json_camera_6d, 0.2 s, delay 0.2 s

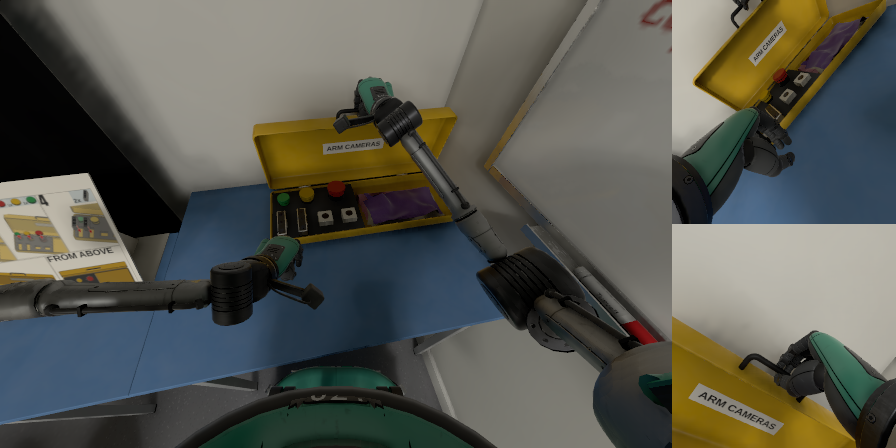R 63 -299 589, -12 -9 99, -13 -99 -10, 4, tips 15 39 124, 21 57 125, 4 58 125, -13 58 122, -28 54 110. L -95 100 509, 3 50 86, -19 85 -49, 11, tips 15 -34 124, 21 -60 126, 4 -60 125, -13 -60 122, -27 -63 109. Base. Head 0 46. Camera 1314, 0 -62 -78
{"right": {"position": [0.063, -0.299, 0.589], "rotation": [-0.984, 0.141, -0.110, -0.130, -0.986, -0.105], "gripper": 0.004, "thumb": [0.015, 0.039, 0.124], "index": [0.021, 0.057, 0.125], "middle": [0.004, 0.058, 0.125], "ring": [-0.013, 0.058, 0.122], "little": [-0.028, 0.054, 0.110]}, "left": {"position": [-0.095, 0.100, 0.509], "rotation": [0.981, 0.151, -0.119, -0.191, 0.851, -0.489], "gripper": 0.011, "thumb": [0.015, -0.034, 0.124], "index": [0.021, -0.060, 0.126], "middle": [0.004, -0.060, 0.125], "ring": [-0.013, -0.060, 0.122], "little": [-0.027, -0.063, 0.109]}, "base": [0.000, 0.000, 0.000], "head": [0.000, 0.802]}

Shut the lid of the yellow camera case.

{"right": {"position": [0.072, -0.257, 0.566], "rotation": [-0.984, 0.139, -0.113, -0.130, -0.988, -0.081], "gripper": 0.000, "thumb": [0.017, 0.059, 0.116], "index": [0.020, 0.047, 0.121], "middle": [0.004, 0.050, 0.122], "ring": [-0.012, 0.055, 0.121], "little": [-0.027, 0.054, 0.109]}, "left": {"position": [-0.095, 0.100, 0.509], "rotation": [0.981, 0.152, -0.118, -0.191, 0.851, -0.489], "gripper": 0.012, "thumb": [0.015, -0.033, 0.124], "index": [0.021, -0.060, 0.126], "middle": [0.004, -0.060, 0.125], "ring": [-0.013, -0.060, 0.122], "little": [-0.027, -0.064, 0.109]}, "base": [0.000, 0.000, 0.000], "head": [0.001, 0.801]}
